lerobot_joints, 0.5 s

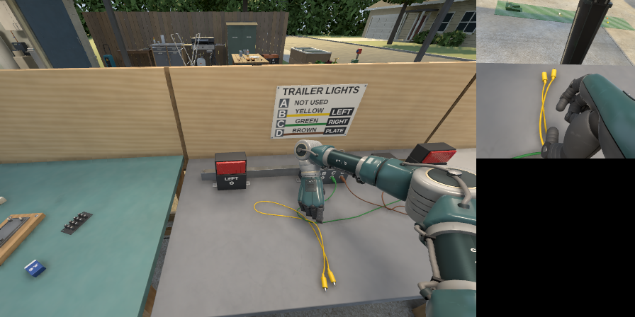R joints 89 45 -106 70 -67 113 62, 470 -314 88, -19 -35 -92, -88 47 0, 14, tips 17 26 107, 17 67 108, 6 43 74, -10 41 66, -21 39 60. Torso joints 679. Base. Camera 141 -11 594, 79 -6 -60, -8 -100 0
{"j1.pos": 89.0, "j2.pos": 44.8, "j3.pos": -105.9, "j4.pos": 70.4, "j5.pos": -66.8, "j6.pos": 113.0, "j7.pos": 62.4, "grip.pos": 14, "thumb_x.pos": 17.0, "thumb_y.pos": 26.4, "thumb_z.pos": 106.7, "index_x.pos": 17.1, "index_y.pos": 67.2, "index_z.pos": 108.3, "middle_x.pos": 6.4, "middle_y.pos": 43.4, "middle_z.pos": 73.7, "ring_x.pos": -9.9, "ring_y.pos": 40.6, "ring_z.pos": 65.9, "little_x.pos": -21.4, "little_y.pos": 38.7, "little_z.pos": 59.9, "t1.pos": 678.9, "forward.pos": 0.0, "left.pos": 0.0, "turn_left.pos": 0.0}

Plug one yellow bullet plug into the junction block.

{"j1.pos": 86.8, "j2.pos": 56.1, "j3.pos": -103.6, "j4.pos": 79.5, "j5.pos": -57.9, "j6.pos": 103.8, "j7.pos": 82.0, "grip.pos": 15, "thumb_x.pos": 16.5, "thumb_y.pos": 25.8, "thumb_z.pos": 106.5, "index_x.pos": 17.0, "index_y.pos": 67.2, "index_z.pos": 108.2, "middle_x.pos": 6.5, "middle_y.pos": 43.5, "middle_z.pos": 73.8, "ring_x.pos": -10.0, "ring_y.pos": 40.6, "ring_z.pos": 65.9, "little_x.pos": -21.2, "little_y.pos": 38.6, "little_z.pos": 60.0, "t1.pos": 678.9, "forward.pos": 0.1, "left.pos": 0.0, "turn_left.pos": 0.0}
